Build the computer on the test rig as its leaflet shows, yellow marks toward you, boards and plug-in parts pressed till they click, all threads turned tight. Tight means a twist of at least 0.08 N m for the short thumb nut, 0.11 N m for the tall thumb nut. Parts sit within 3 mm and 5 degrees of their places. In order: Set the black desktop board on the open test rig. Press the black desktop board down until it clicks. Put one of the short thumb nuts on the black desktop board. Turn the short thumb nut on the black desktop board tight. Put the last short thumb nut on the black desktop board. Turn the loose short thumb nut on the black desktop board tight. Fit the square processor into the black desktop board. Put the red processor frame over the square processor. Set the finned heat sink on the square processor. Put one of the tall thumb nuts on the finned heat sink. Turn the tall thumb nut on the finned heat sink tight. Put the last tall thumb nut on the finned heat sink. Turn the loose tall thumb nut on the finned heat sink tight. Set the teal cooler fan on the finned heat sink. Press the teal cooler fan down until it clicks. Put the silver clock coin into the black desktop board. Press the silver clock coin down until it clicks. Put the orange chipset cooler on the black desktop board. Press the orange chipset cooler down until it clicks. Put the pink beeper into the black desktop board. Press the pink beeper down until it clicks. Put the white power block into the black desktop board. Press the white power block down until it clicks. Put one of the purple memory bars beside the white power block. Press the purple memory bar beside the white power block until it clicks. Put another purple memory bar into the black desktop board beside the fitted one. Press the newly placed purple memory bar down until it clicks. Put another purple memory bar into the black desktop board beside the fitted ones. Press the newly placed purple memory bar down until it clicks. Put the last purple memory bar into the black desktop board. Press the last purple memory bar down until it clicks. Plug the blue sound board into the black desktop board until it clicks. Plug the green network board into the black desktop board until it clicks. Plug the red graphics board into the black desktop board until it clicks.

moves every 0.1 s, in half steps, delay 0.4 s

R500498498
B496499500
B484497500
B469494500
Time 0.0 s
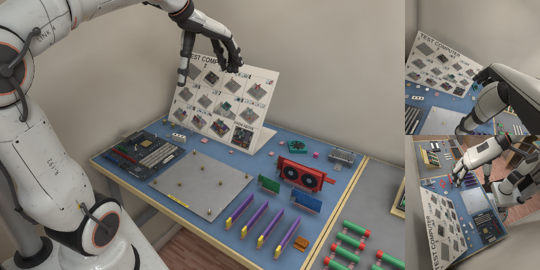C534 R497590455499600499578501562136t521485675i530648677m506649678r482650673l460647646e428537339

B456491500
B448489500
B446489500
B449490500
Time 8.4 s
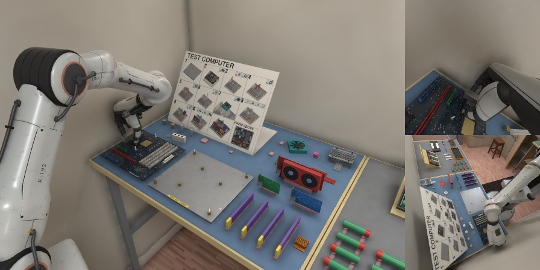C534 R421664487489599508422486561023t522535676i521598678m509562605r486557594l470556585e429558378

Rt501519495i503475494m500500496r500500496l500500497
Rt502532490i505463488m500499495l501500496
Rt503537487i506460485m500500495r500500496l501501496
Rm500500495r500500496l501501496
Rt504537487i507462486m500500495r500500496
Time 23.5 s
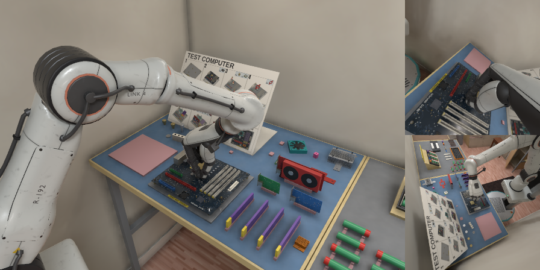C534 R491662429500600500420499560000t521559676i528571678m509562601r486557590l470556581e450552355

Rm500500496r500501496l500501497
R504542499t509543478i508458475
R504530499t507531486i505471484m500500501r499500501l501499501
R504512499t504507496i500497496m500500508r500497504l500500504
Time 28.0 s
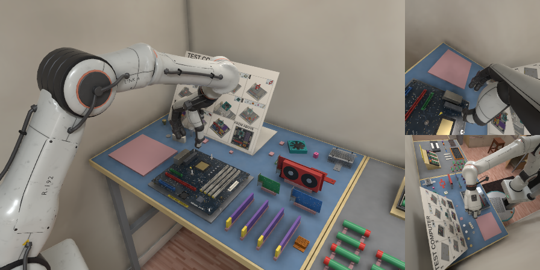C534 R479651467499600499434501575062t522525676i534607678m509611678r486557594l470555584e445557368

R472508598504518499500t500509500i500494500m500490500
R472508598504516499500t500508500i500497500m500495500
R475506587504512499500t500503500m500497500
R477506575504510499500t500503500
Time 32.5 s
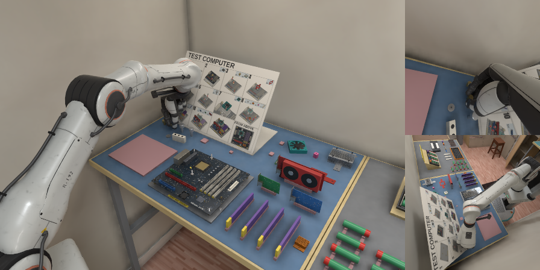C534 R461666511500600500455500589007t521552676i534580678m508580678r486558584l470558576e440578391

R502442492502506500500
R504432482500514500500r500502499
R511428457500522500500t501511496m500494497
R517436432500528500500t502513495i498492497m500493497
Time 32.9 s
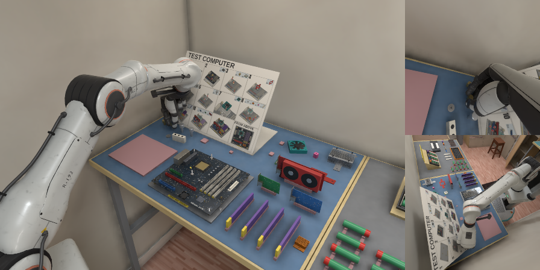C534 R461665511500600500455500589007t521552676i534580678m508581678r486559580l469559573e440577391

R523458415500532500500t502515495i498491497
R524482407498534500500t502516495m500492497
R525496403498536500500
R524496407498536500500
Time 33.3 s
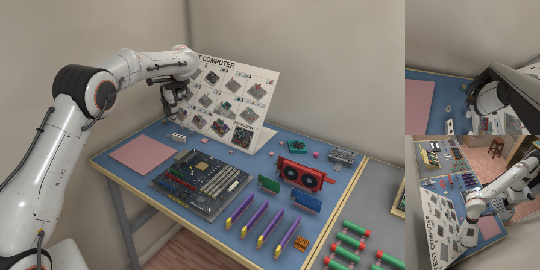C534 R463650505500600501467499594007t521552676i534580678m508580677r486561579l469559572e436562380

R523498415498534500500
R524500417498534500500
R522500419498534500500
R522498419498534500500
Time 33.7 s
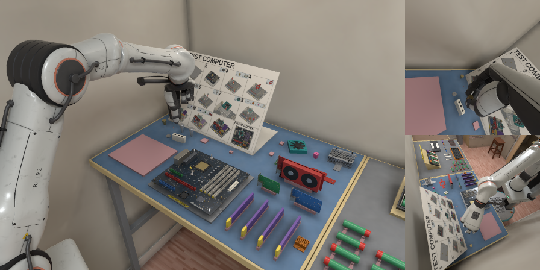C534 R468646485499600501493499600006t521552676i534580678m509580678r486561579l469559572e431548362

R521498421496536499500
R521500425496536499500
R521500425498534500500
R521498421498534500500
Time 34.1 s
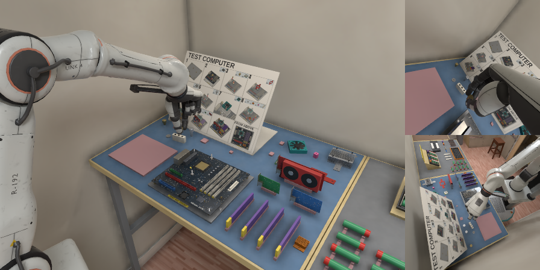C534 R474646468499600502520499598006t521552676i534580678m509580678r486561579l469559572e425541349

R523498423496534499500
R523500423496536499500
R523500421496536499500
R524498417496536499500
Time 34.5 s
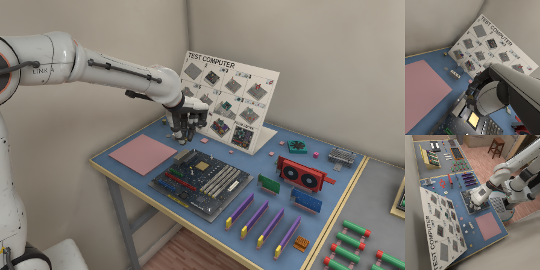C534 R479646451499600502546499589006t521552676i534580678m509580678r486561579l469559572e419537337

R525498415496536499500
R525500413496536499500
R528500408498536500500
R529500406498536500500
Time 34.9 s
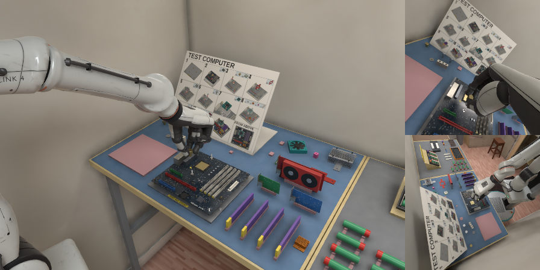C534 R484647434499600501568500573006t521552676i534580678m509580678r486561579l469559572e413536328

R530504400496534499500
R529510404496530499500
R524528419496526499500
R517542440496520499500
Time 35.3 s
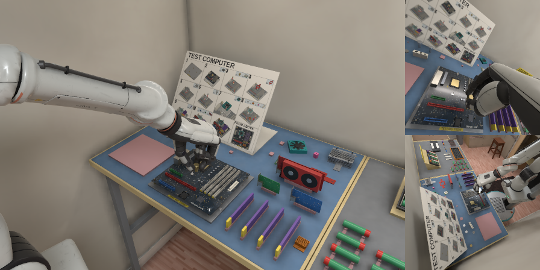C534 R490647415499600502585500552006t521552676i534580678m509580678r486561579l469559572e407536319

R511540470496512499500
R505532489496506499500
R502516498
Rt501510497i498493497m500495497
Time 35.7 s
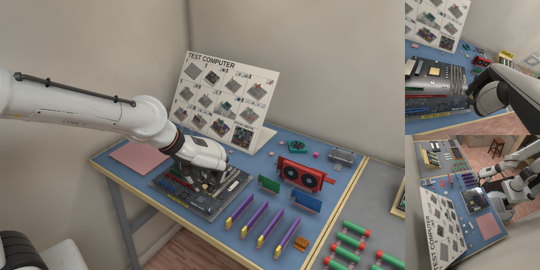C534 R495651397499600502594500533006t521552676i534580678m509580678r486561579l469559572e403536316

hold
hold
Ri498494498
hold
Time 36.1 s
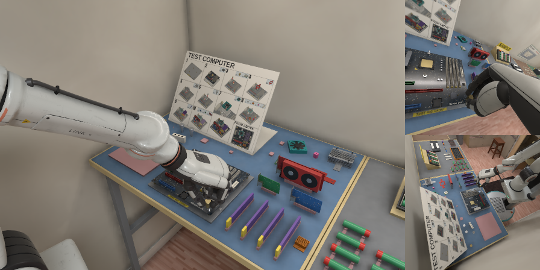C534 R496657394499600500596500529006t521552676i534580678m509580678r486561579l469559572e405536318

hold
R502500500
hold
hold
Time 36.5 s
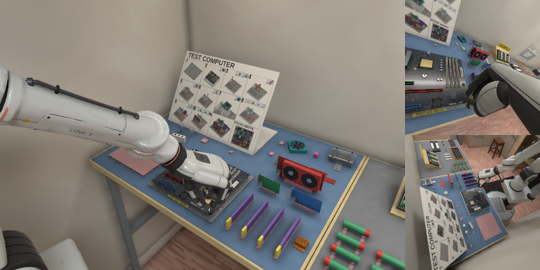C534 R496657394500600500596500529007t521552676i534580678m509580677r486561579l469559572e405536318

hold
hold
hold
hold
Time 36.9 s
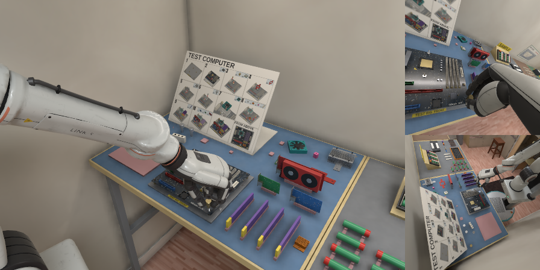C534 R496657394500600500596500529007t521552676i534580678m509580677r486561579l469559572e406536318

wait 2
R502508498500502500500
R505516497498502500500
R502518498
R500512498
R500508498
Rt502512497i499493498
Rt502514495i498492497m500495498
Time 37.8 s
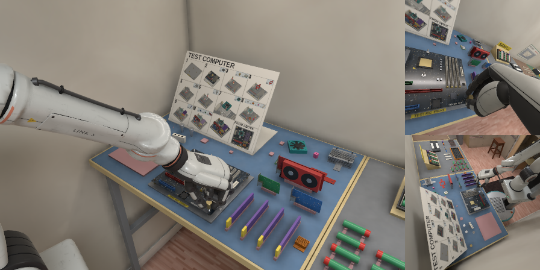C534 R497659394500600499596501528007t521552676i534580678m509580677r486561579l469559572e407536320

Rt502516495m500494498
Rt502517494i498492497
hold
R500502498500504500500
R500504498500510500500
R500504498500520500500
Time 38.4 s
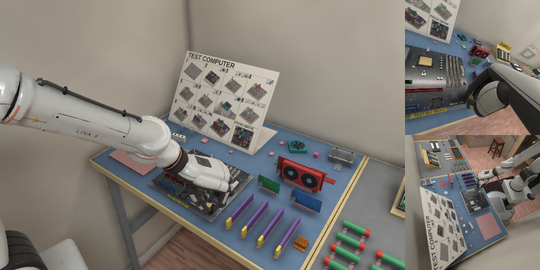C534 R497660394500600499596500528007t521551676i533579677m509580677r486561579l469559572e408536320

R500504498500548500500
R500504498500578500500
R502504498500594500500
R502504500498598500500
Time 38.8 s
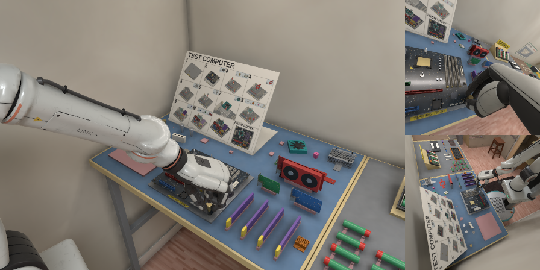C534 R497660394500600500598500521007t521551676i534579677m509580677r486561579l469559572e408536321

R502504500498602502500
R502504498500602502500
R502504498500604502500
R502504498500606502500
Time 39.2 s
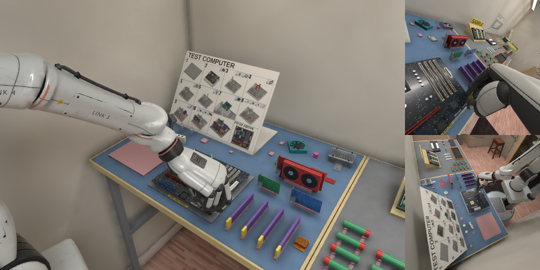C534 R497660394501600500590499457007t521551676i534579677m509580677r486561579l469559572e417537334

R502504498500604502500
R502506498500604502500
R501506496502602502500
R501506496502604502500
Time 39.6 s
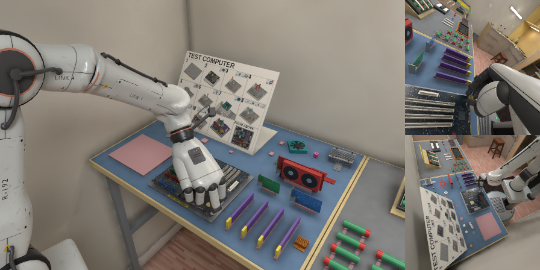C534 R497660394501600500543500409007t520551676i534578677m509580677r486561579l469559572e427541347

R503506497502604502500t504517495m499493497
R503506497502604500500
R501506496502604500500
R501504496504602501500
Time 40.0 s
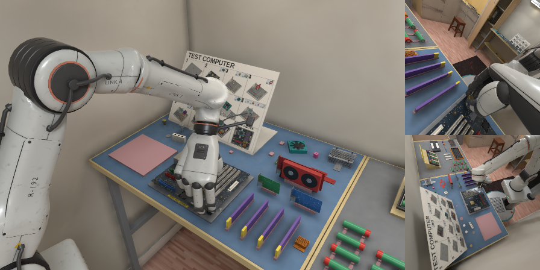C534 R497660395501600499456500410007t520551676i534578677m509580677r486561579l469559572e444551359

R501504496504572501500
R501504496504532501500
R500504498
hold
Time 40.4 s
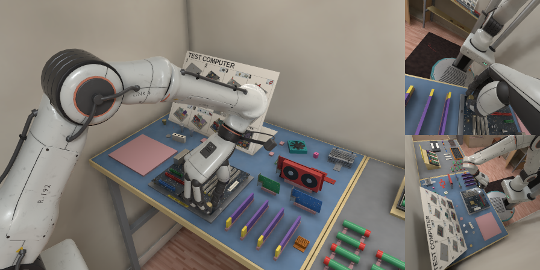C534 R497660395500600498406500466006t520552676i534579677m509580677r486561579l469559572e452554355

Rt504515496m500494498
Rt502507498i499497499m500497499
R500504498502496500500t500499500i500501500m500500499
R500504498502488500500m500501500
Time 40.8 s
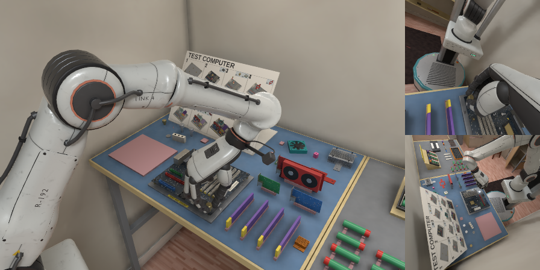C534 R497660395500600499402500480006t520552676i534579677m509580677r486561579l469559572e453553352

R500504498502478500500t500498500i500501500m500502500
R498500498500450498500t500498500i500502500
R498494500500416498500m500502500
R498492502498398500500
R498494502498396500500t500501500
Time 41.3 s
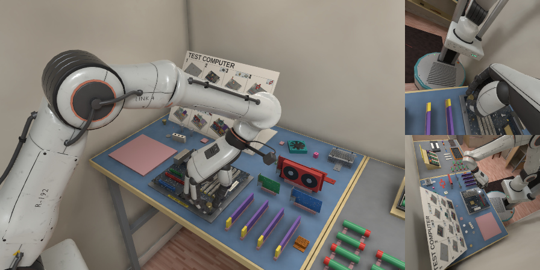C534 R497660395499600500403499474010t520550676i534581678m509581677r486561579l469559572e453553353

R498498500498394498500r500500501l500500501
R498496500498394498500t501500500i500502500m500501500r500499502l500499502
R498496500498394498500r500499502
R498496500498394498500r500499502l500499502
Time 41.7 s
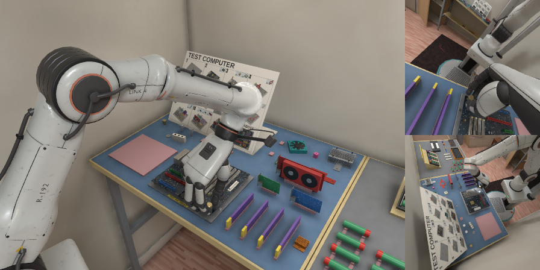C534 R497660395499600501437500423013t520548676i534583678m509584677r486561579l469559572e446552358

R496496499498396498500r500499502l501500502
R496496499498394498500t499501500r500499502l501499502
R496496499498396498500
R497498497500394498500
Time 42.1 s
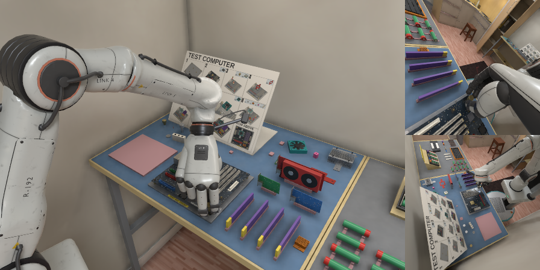C534 R497660394499600501512501401015t521548676i534584678m509585677r486560581l468558574e432544353

R497498497500398498500
R497498497500404498500
R499498496502412498500
R499498496502422498500
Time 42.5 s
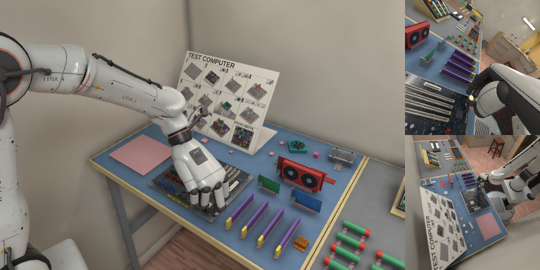C534 R497660395499600500579500439015t521548676i534585678m509585677r486559584l469557576e419537337

R498498498502436498500
R498498498502462498500
hold
hold
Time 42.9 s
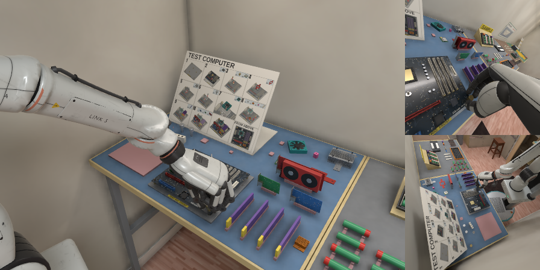C534 R497660394499600499600501505015t520548676i534585678m509585677r486559584l469557576e410536323

hold
Rt501502500i500498500m500499501r500498510l501498509
R500500500500504500500t501504500i500496500m500497501
R500500500500510500500t501501500i500496500m500496500l501499506
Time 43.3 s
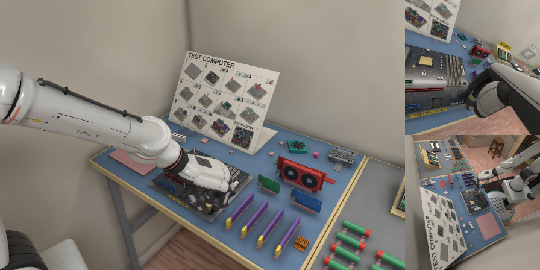C534 R497660394500600499596500528015t520549676i534585678m509585677r486559584l469557576e408536320

R500500500500520500500t501499500i500495500m500495500
R500502500500548500500t501500500i499500500m501500500
R500502500500576500500t501508498i499498499m500498499r500500499l500500499
R502500500500592500500t501515496i498495498m500494497r500500496l501500496
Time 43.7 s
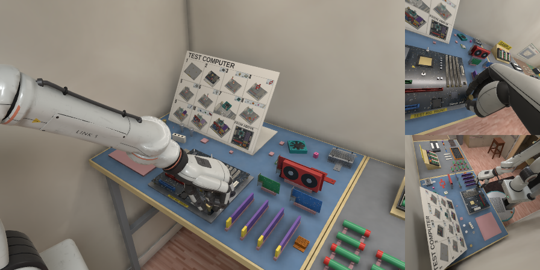C534 R497660394500600500597500526011t521550677i534582678m509583678r486557593l470555584e408536321

R502500500500598502500t502519494i498491497m499491496
R502500500498600502500r500500496l501501496
R502500500498602502500t503519494r500500496l501501496
R502500498498602502500r499500496
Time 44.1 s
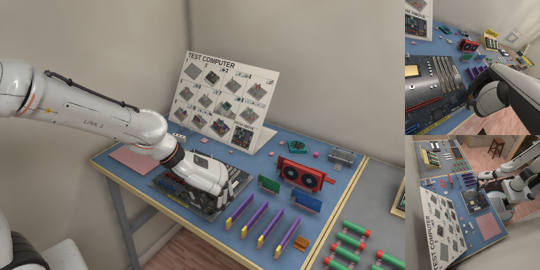C534 R497660394500600501599500484010t521550676i534581678m509582678r486557593l470555584e414536329

R502500498500604502500r499501496l500501497
R502500498500604502500r500501496l500501497
R503502497502606502500
R501502496502604502500r500501497l500501497
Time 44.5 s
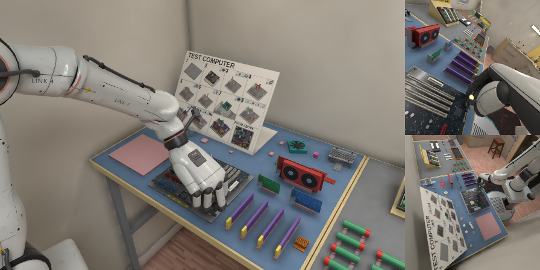C534 R497660394501600500559500420007t520551676i533579678m508580677r486557587l470556578e427541347

R501500496502604502500
R501502496502604502500r499502498l500501498
R501502496503604503500
R501500496503604503500
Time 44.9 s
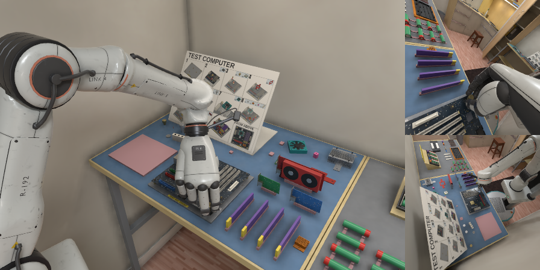C534 R497660395501600500484500401007t520551676i533579678m508580677r486558583l470557575e440549358

R501502496503602503500r500502498l500501499
R501500496504574501500
R501500496504530501500
hold
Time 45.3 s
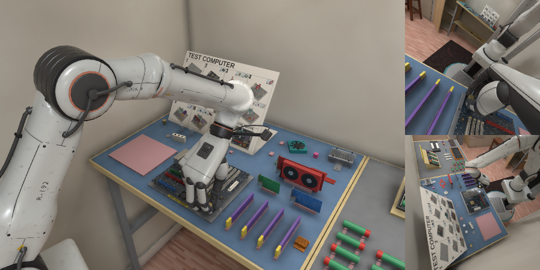C534 R497660395501600499419500441007t520551676i533579678m508580677r486559581l469559573e451554356

hold
Rt502512497i499495498m500495498
R498500498502494498500t500503499i500499499m500499499
R498500498502484498500t500499500i500501500m500501500
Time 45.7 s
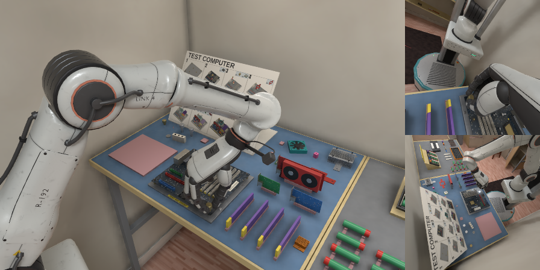C534 R497660394500600499402499480007t520552676i533580678m508580677r486561579l469560572e453553353

R498500498500470500500t500499500i500501500m500501500
R500498498500440500500t500498500i500502500m500502500
R500496500500412500500t500498500i500503500m500503500
R498494502498398500500
